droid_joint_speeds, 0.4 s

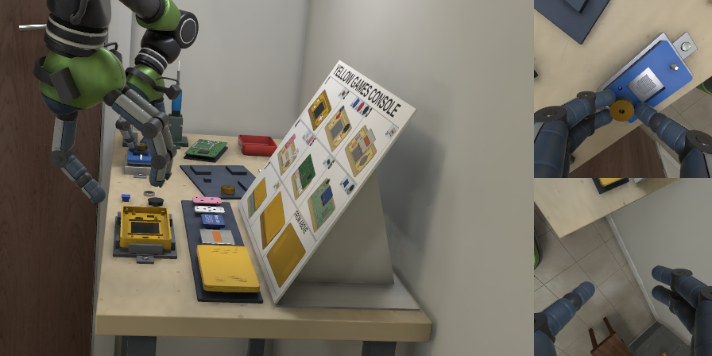R joints -12 -5 105 9 -112 13, 455 -121 189, 44 10 -89, 90 -3 44, 59, tips 0 -38 145, 12 38 147, -12 38 147. L joints 71 26 37 -5 -103 -6, 213 622 44, 0 1 -100, -44 -90 -1, 20, tips 0 21 144, 12 -16 146, -12 -17 146. Torso joints 832. Base. Camera 761 -966 443, -17 95 -26, 97 20 9

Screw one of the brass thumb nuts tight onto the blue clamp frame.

[0.00, 0.00, 0.00, 0.00, 0.00, 0.00, 0.53, 0.000, 0.000, 0.000, 0.000, 0.000, 0.000, 0.000, 0.000, 0.000, 0.25, -0.28, 0.46, 1.05, 0.29, 1.65, 0.86, 0.000, -0.004, 0.000, 0.000, 0.000, 0.000, 0.000, 0.000, 0.000, 0.000, 0.000, 0.000, 0.000]
